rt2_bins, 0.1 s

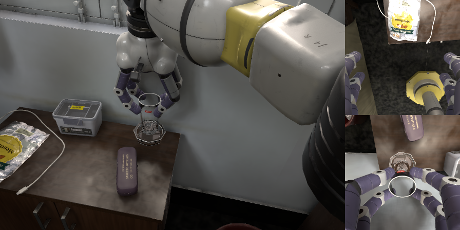R 1005 -258 143, 17 -2 -99, 12 99 0, 36, tips 30 -31 233, 29 30 234, -29 31 234, -29 -32 234. L 769 194 279, 0 0 -100, -21 -98 0, 202, tips 29 117 235, 29 -117 235, -29 -117 235, -29 117 235. Camera 409 -320 575, 78 -1 -62, 4 -100 7

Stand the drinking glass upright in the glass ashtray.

0 128 128 124 128 128 128 228 128 128 128 128 128 128 128 128 128 128 128 128 128 128 128 128 128 128 0 128 128 128 128 128 128 128 128 128 128 128 128
